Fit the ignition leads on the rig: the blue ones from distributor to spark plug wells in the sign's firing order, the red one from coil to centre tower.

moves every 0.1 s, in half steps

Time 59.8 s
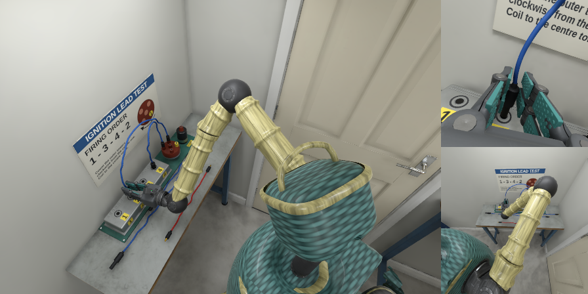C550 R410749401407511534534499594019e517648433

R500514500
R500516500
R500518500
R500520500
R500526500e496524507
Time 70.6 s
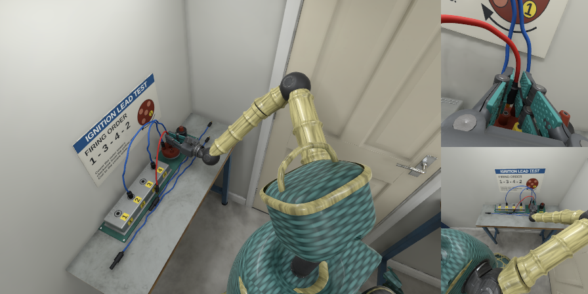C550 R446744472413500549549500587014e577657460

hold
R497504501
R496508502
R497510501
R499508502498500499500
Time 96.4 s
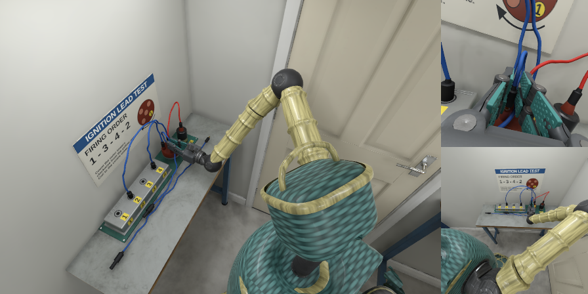C550 R448748465413500549549500587014e567652457

R500526500499500497500
R499534502499500495500
R499538502497500494500
R499540502495500493500
R499538502e498514503
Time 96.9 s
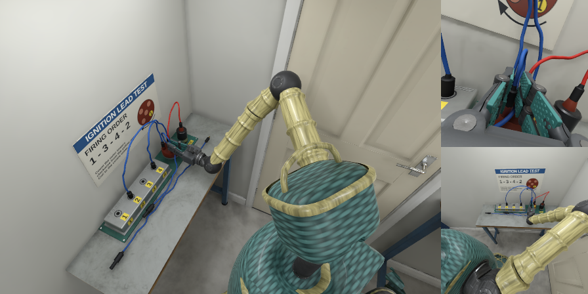C550 R448750465413499549549500587014e566654458

R499534502
R499520502497500494500
R499504502498500496500
R499498502499500497500
R499492502
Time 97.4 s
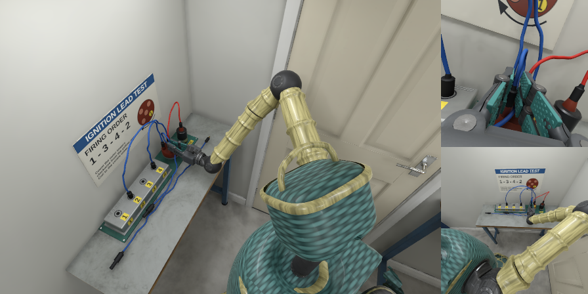C550 R448750465413500549549500587014e567654458

hold
hold
R501498498500500500500
hold
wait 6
R501498498500500500512
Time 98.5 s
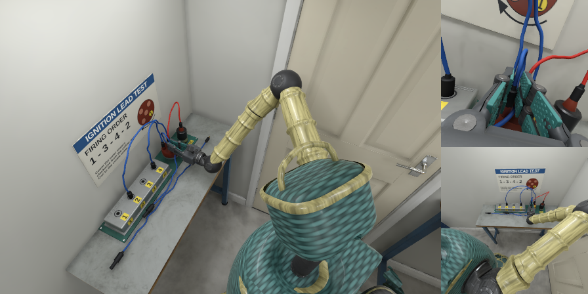C550 R448750465413501549549500587014e567653458

hold
hold
hold
hold
hold
R501500498
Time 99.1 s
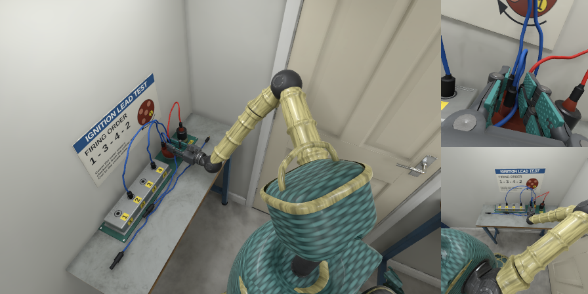C550 R448750465413501549549500587026e567653458

R510496494
R524494486502500501500
R551494472
R574494460501500498500
R590496453503498488500
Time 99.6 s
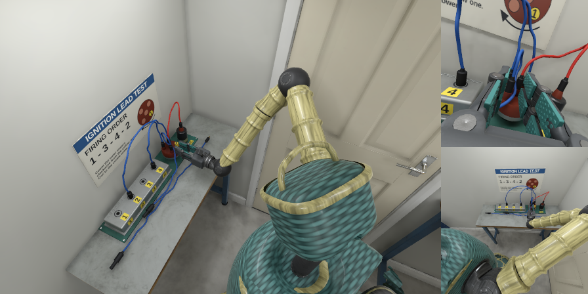C550 R461749458413502549549498587026e574651458

R593498455507496476500
R577500475512492463500e542422471
R557504501516488453500e522404458
R540508523515484451500
R527508537513482450500
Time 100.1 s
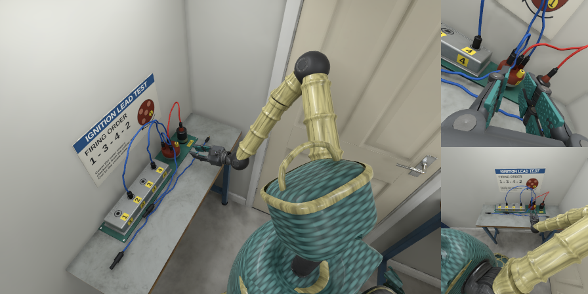C550 R479750456414529541533471590026e582629449

R519508543514482448500
R515508546514480448500
R510508547513478450500
R509508549510476450500
R509508549509474452500
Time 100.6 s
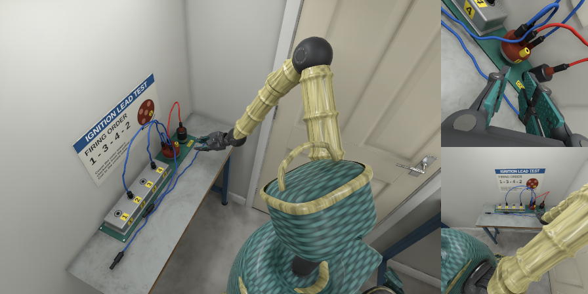C550 R482753469428563529495453588026e574610434

R510508547508474454500
R510508547508472454500
R510508547506470455500
R512510546506468455500
R513510549505468456500e562564552
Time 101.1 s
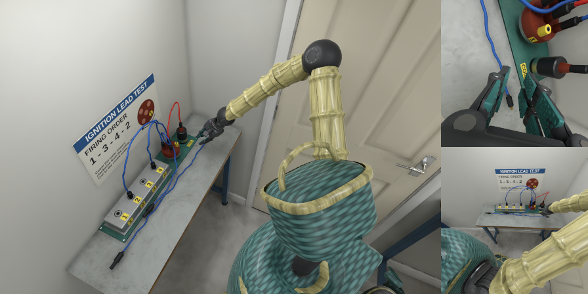C550 R485755483454587517451459577026e583614439

R511508548502466457500e539566548
R509510544499464458500e511560541
R509514540498464460500e484556535
R507520539496466463500e464548526
R505528535496470467500e451544520
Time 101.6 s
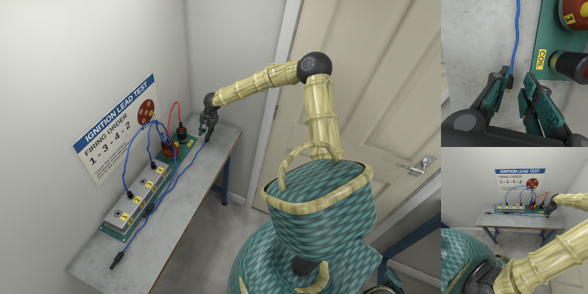C550 R487759495486599505418485555026e585630450

R503534530496472472500
R500542516496478479500
R497544505496486486500
R496534500500494493500
R497522498
